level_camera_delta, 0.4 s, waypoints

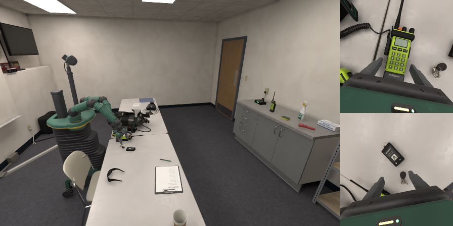R -510 941 1550, 12 97 23, -56 25 -79, 80. L -601 1011 1732, 33 94 7, 20 0 -98, 90. Base. Camera 1045, 0 36 93, 100 0 0

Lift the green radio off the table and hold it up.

R478477511529538521500 L501502500500499499460 B500500500
